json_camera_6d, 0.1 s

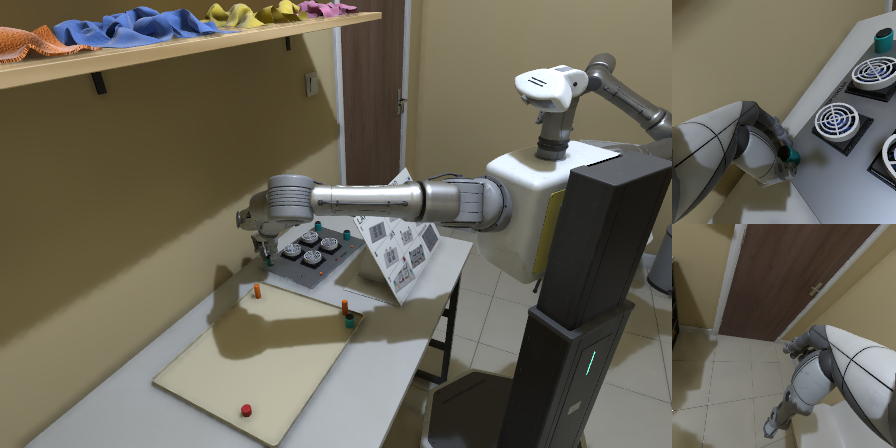R 802 -368 1503, 5 87 49, -46 -42 78, 104, tips 9 -10 133, 25 112 135, 7 113 135, -11 113 131. L -227 117 1400, 5 87 49, 58 38 -72, 23, tips 15 -30 134, 26 -69 135, 6 -69 135, -11 -47 60. Base. Camera 819, -5 -87 -49
{"right": {"position": [0.802, -0.368, 1.503], "rotation": [-0.888, 0.261, -0.379, -0.457, -0.418, 0.785], "gripper": 0.104, "thumb": [0.009, -0.010, 0.133], "index": [0.025, 0.112, 0.135], "middle": [0.007, 0.113, 0.135], "ring": [-0.011, 0.113, 0.131]}, "left": {"position": [-0.227, 0.117, 1.400], "rotation": [0.813, -0.319, 0.486, 0.580, 0.378, -0.722], "gripper": 0.023, "thumb": [0.015, -0.030, 0.134], "index": [0.026, -0.069, 0.135], "middle": [0.006, -0.069, 0.135], "ring": [-0.011, -0.047, 0.060]}, "base": [0.000, 0.000, 0.000]}

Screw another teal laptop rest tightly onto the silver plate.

{"right": {"position": [0.802, -0.368, 1.503], "rotation": [-0.888, 0.259, -0.379, -0.457, -0.418, 0.785], "gripper": 0.104, "thumb": [0.009, -0.010, 0.133], "index": [0.025, 0.112, 0.135], "middle": [0.007, 0.113, 0.135], "ring": [-0.011, 0.113, 0.131]}, "left": {"position": [-0.226, 0.117, 1.400], "rotation": [0.673, -0.389, 0.629, 0.737, 0.295, -0.608], "gripper": 0.026, "thumb": [0.015, -0.027, 0.134], "index": [0.026, -0.073, 0.135], "middle": [0.006, -0.073, 0.135], "ring": [-0.011, -0.047, 0.060]}, "base": [0.000, 0.000, 0.000]}
